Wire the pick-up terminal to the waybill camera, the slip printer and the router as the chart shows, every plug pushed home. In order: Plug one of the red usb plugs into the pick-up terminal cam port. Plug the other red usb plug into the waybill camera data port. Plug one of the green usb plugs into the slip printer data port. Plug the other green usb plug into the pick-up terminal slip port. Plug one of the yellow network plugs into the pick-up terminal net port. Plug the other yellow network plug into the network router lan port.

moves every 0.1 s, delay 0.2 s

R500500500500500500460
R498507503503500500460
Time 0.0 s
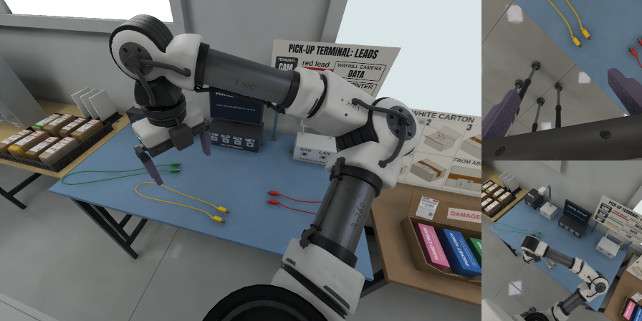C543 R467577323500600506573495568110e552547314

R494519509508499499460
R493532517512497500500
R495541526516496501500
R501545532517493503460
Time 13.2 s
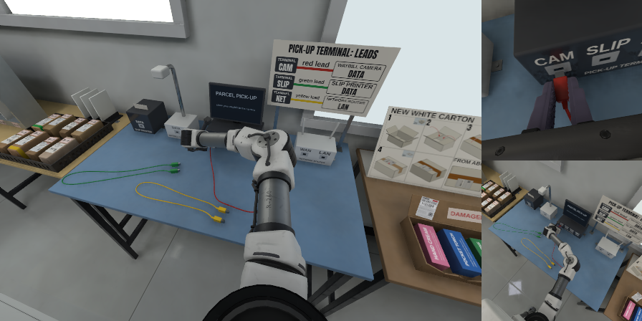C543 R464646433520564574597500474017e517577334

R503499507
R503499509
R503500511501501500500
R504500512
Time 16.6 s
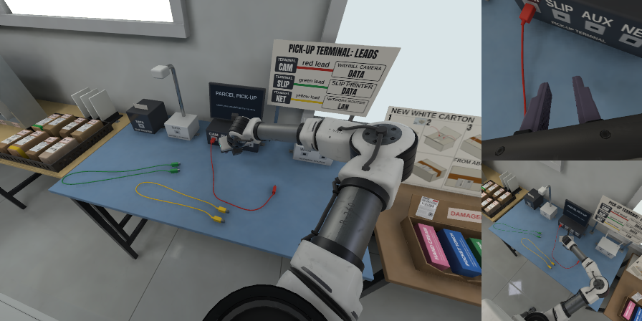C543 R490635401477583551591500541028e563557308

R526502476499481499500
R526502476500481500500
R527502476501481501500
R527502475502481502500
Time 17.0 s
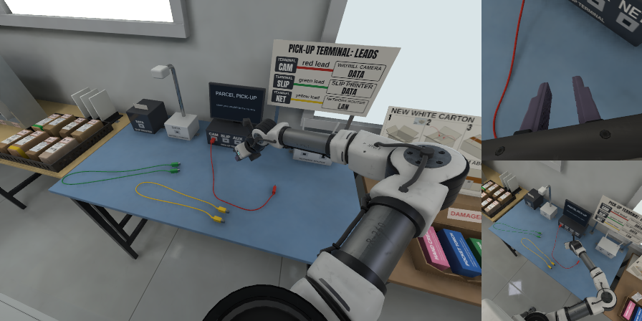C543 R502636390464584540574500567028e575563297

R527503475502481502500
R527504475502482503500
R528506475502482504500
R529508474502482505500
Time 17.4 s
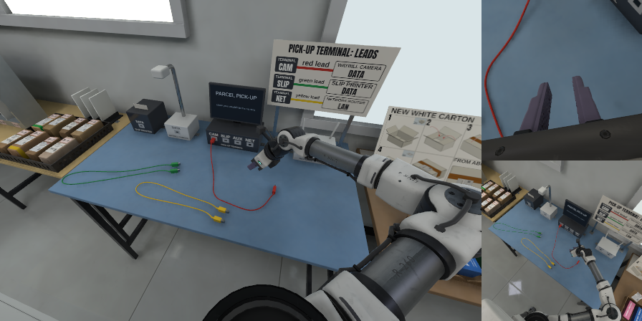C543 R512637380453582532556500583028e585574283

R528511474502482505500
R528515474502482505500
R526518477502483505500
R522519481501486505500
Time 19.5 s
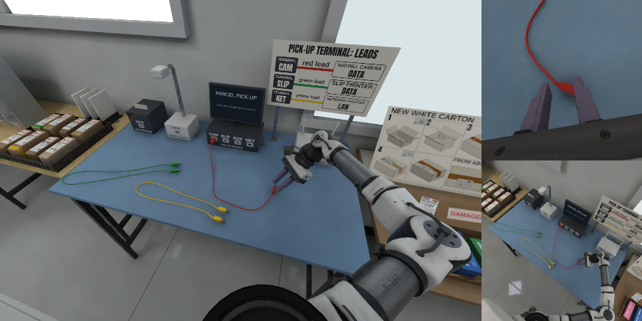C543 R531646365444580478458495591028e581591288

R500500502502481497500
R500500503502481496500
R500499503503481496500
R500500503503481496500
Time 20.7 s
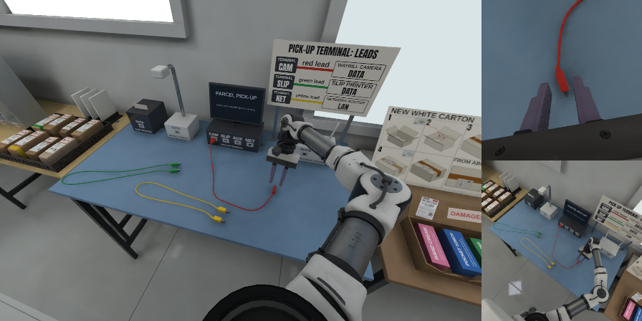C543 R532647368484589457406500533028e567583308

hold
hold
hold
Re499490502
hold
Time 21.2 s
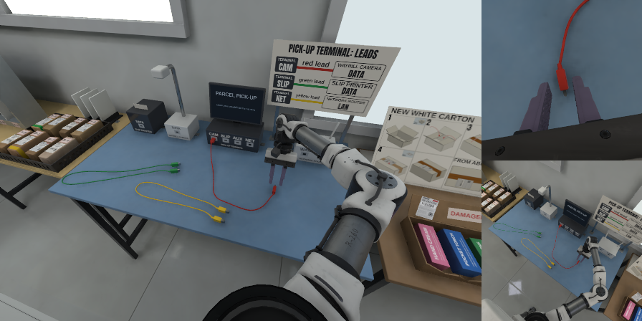C543 R532648368488589456404500527028e566583309

Re494471505
Re492463506
Re490463505
Re489470505
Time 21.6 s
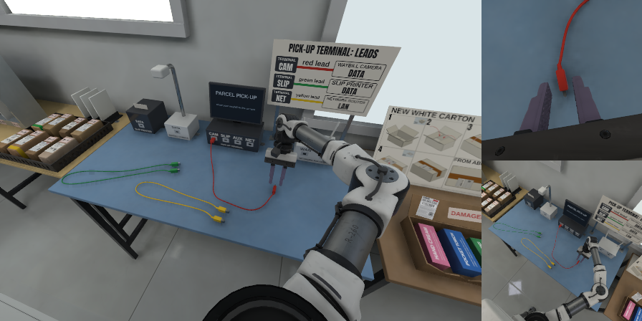C543 R532648368488589456404500527028e564572311

R500500500e489476505
Re493486503
hold
hold
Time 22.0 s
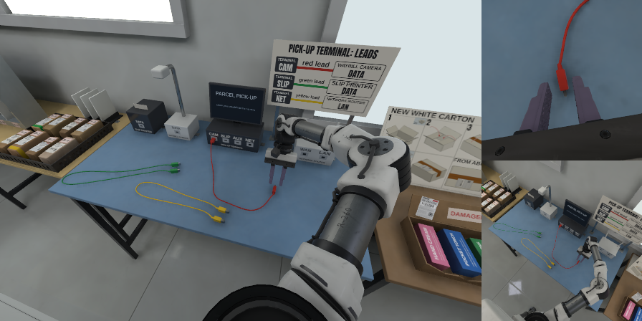C543 R532648368488589456404500528028e560563313

R498504492
R496509485
R497512490
R500511499
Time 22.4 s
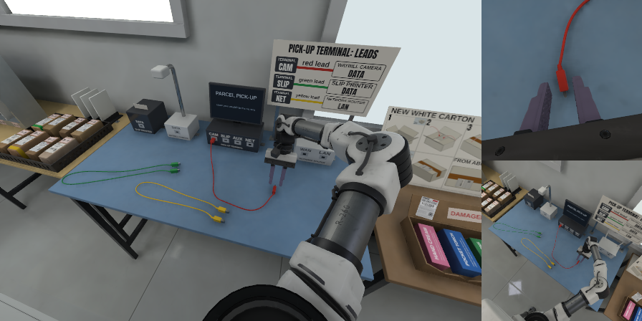C543 R531649366488589456404500528028e562562311

R501507502
hold
R500500500500499500500
R500500500500499500482
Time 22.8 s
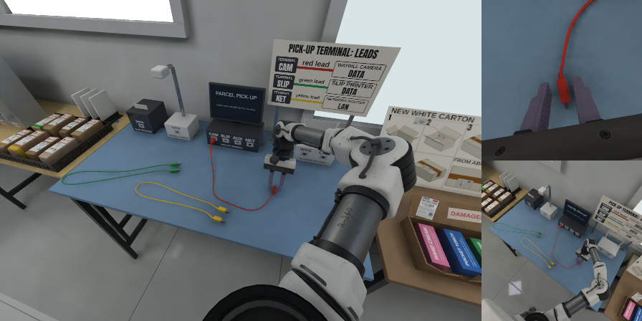C543 R531653365488589456404500528028e562564312

hold
hold
hold
hold
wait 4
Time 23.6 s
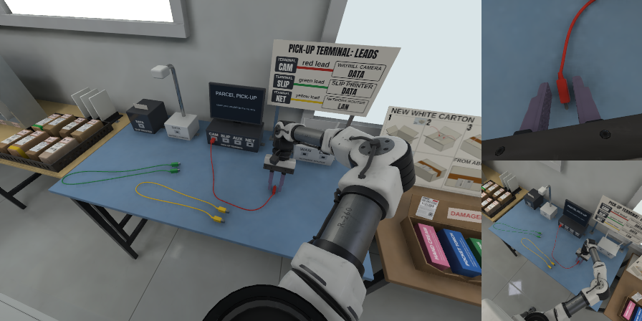C543 R531653365488589456404500527028e562564312

hold
R500500500499500499497
R499500501498500493500
R497499501496500486500
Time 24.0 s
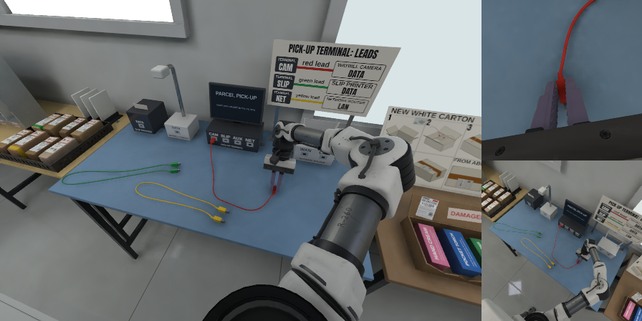C543 R531653365488589456404500527011e561564312

R496499501495500482500
R497500501495500481500
R497500501495500481500
R496501501495500482500
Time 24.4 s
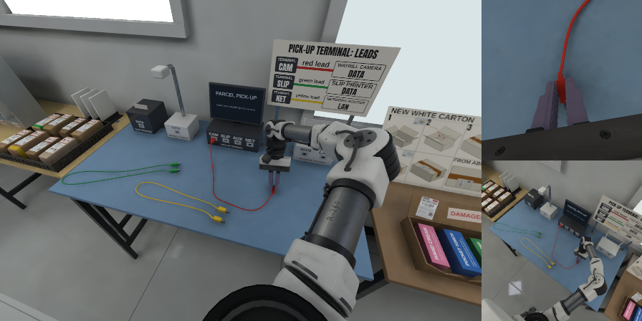C543 R530652365506587451406521526011e552562319

R496502501495500482500
R496503501495500482500
R496504501495500482500
R496504501496500484505
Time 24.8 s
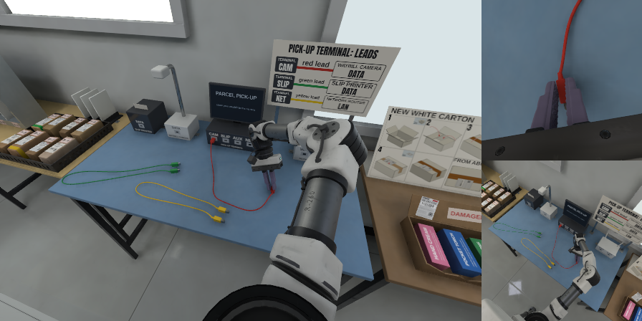C543 R528653366531577444417551523011e540564326

R497504501497500490500
hold
hold
hold
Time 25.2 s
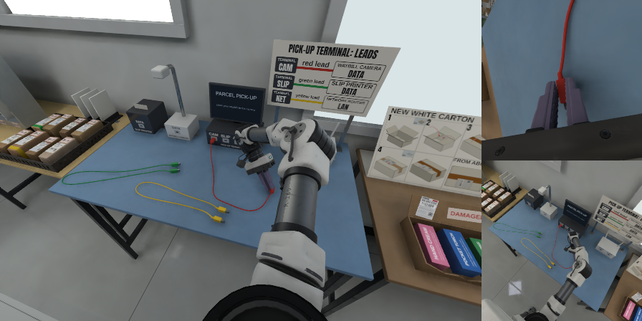C543 R527653366544567440427566520011e532568330

hold
R500502500501500502500
R499502500502500508500e509492495
R498503500504500513500
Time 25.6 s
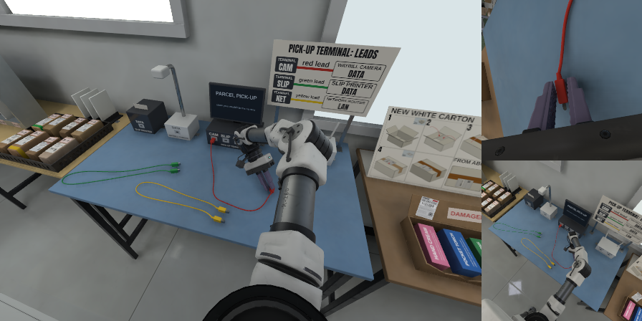C543 R527653366544568441427565520016e532568330

R497502500505500515500
R496501501504500515500
R495501502504500515500
R494501502504500515500
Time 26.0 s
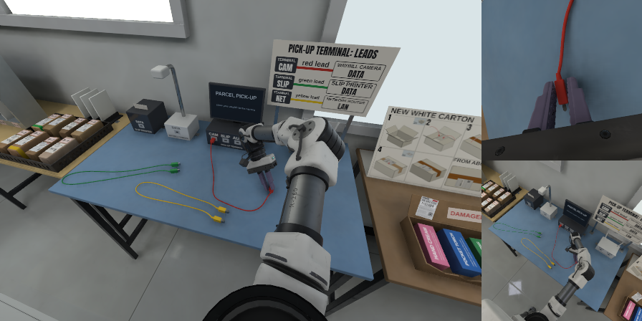C543 R527654366531577444417551523016e539564326

R494502502504500513500
R495503501503500511500
R499501500500501506500
R504498499497501500504
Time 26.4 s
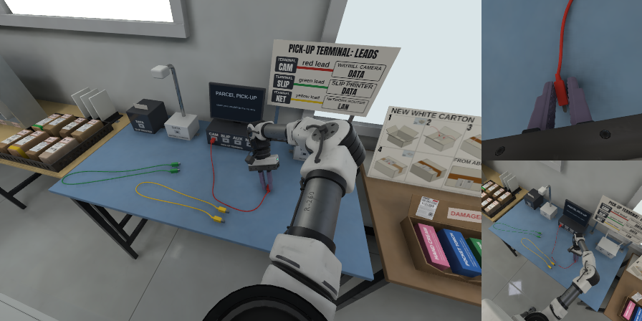C543 R524654367515585449409532525016e546564323

R508497499495501499500
R510499499496501501500
R511501499497502504500
R510501499499501508500
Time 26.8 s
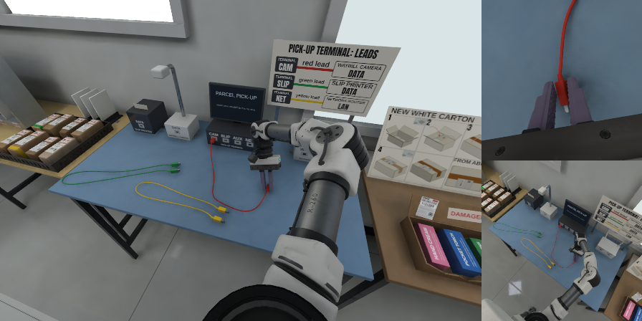C543 R526654367512583445408531525020e547566323

R508501499502500513500
R506502498504500516496
R505503498504500516500
R503504499504500514500
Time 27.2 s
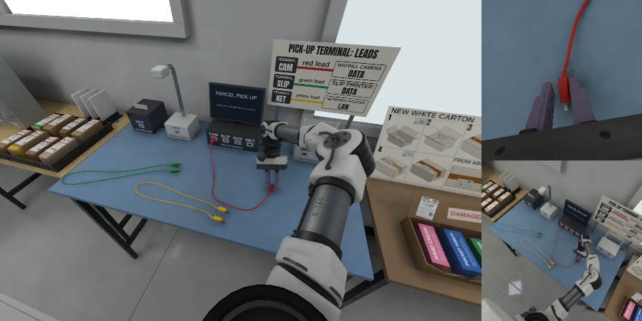C543 R530654366500584445405517526020e554568319

R502505500502500508500
R502507500
R501505500
R501505500500500500500
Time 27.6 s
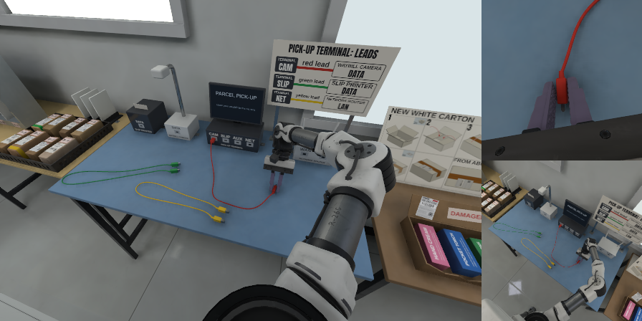C543 R531656366486585449404500527016e559571316

hold
hold
hold
hold
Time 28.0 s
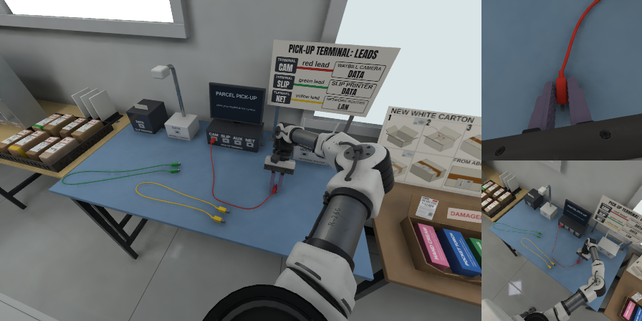C543 R531656366485584448404500527016e559571316

R501505500501500500512
hold
hold
R501505500500500499500
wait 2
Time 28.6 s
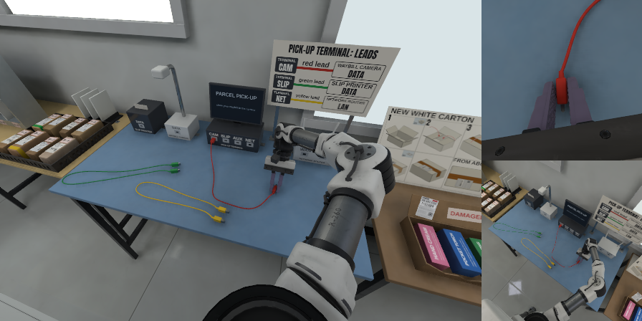C543 R531656366485585449404499527025e559571316

R504499500e500495499
R504489501e499488499
R502480504500500500500
R502478507
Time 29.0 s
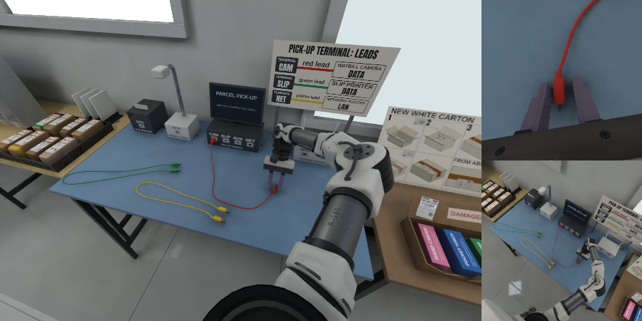C543 R531655366486585449404500527028e558569315

R502484508
hold
hold
hold
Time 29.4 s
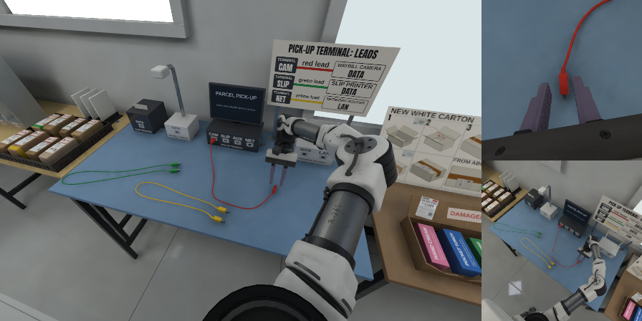C543 R532647369485585449404500527028e557566316

Re502505500
Re506516498
Re509525496
Re512534494
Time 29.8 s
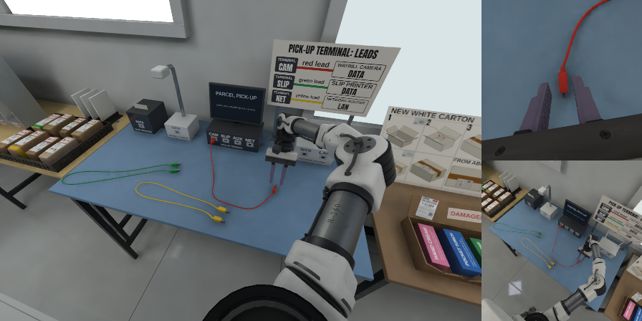C543 R532648369486585449404500527028e558568316

Re514541493
Re514545492
Re515547492
Re514547491
Re515548491
Re515548491
Re515548491
Re515548491
Re515548491
Re515548491
Re515548491
Re515548491
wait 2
R498502497502504499500
R497505493504507498500
R497506491505509498500
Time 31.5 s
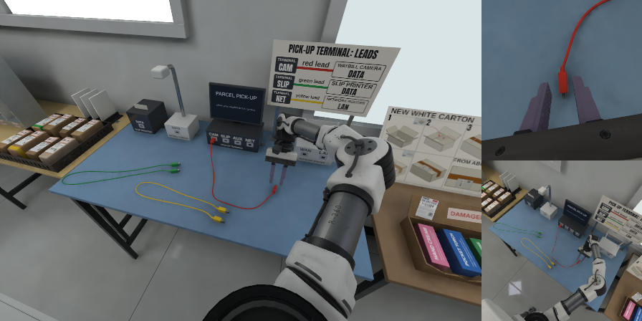C543 R532648368485585450404500529028e559567315

R497507492506509499500
R498509497504506499500
R501510501
R501507502
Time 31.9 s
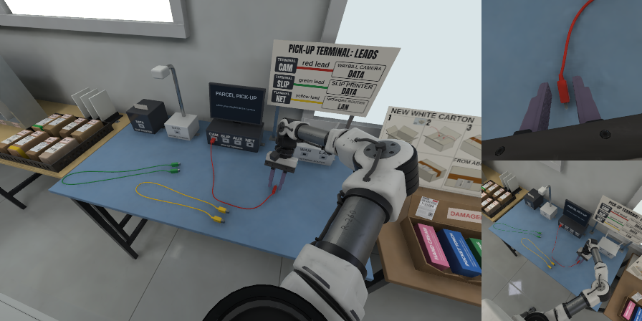C543 R531651366482589458408500539028e564565310

hold
hold
R499500500500500500481
hold
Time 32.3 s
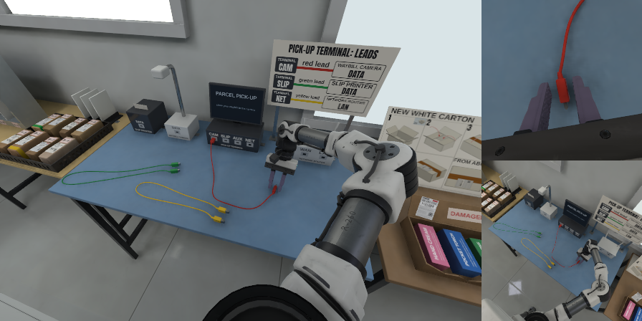C543 R531653366482589458408500540028e564566310

hold
hold
hold
hold
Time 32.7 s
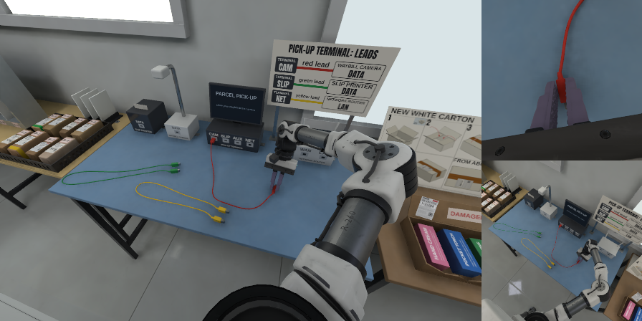C543 R531653366482589458408500540011e564566311

R501500500500500501500
R502500499503500507500
R502500499506500514500
R503500498508500517500
R504500499508500517500
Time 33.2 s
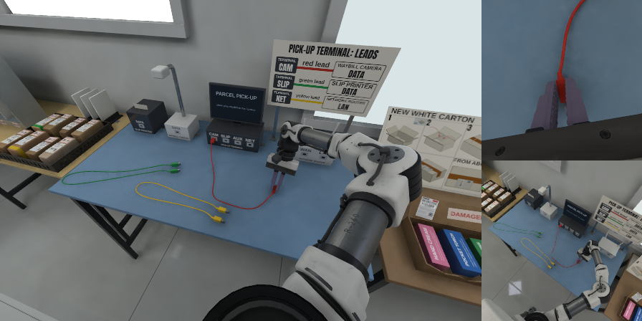C543 R531653366473588462409489539011e568568307

R504500499508500517500
R504501499507500518500e516519481
R503502498507500518500
R503503498508500517500
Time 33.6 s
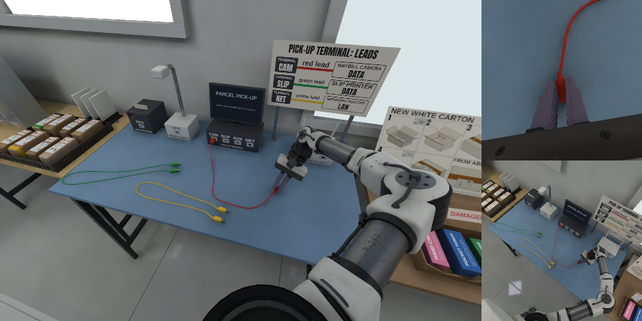C543 R533653365451582471415462537011e576575298

R504504498508500517500
R504504498507500515505
R503504499504500509500e504521490
hold
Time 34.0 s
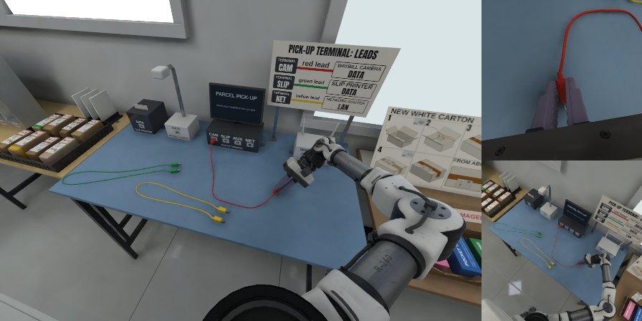C543 R534653365431570481428438531011e581586290

hold
R500502500499500498500
R501502499497500493500
R501502499494500488500
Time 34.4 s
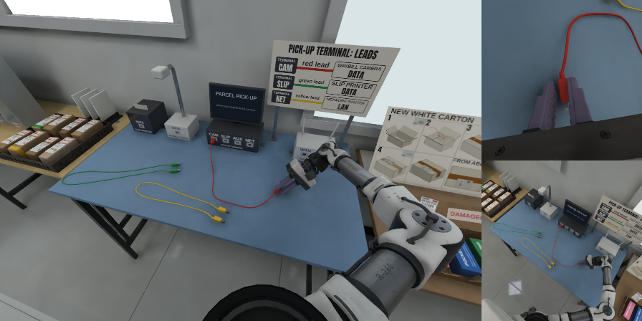C543 R534654365429568481430436530016e581589289

R502502499493500485500
R503501499494500486500
R504501498494500486500
R506501497494500487500
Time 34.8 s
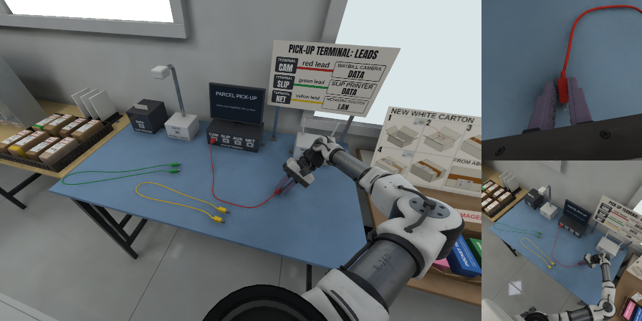C543 R535654364443578475419452535016e579581293

R507503497494499487500
R506504498495500489500
R500503501497500496500
R497501503498499502504
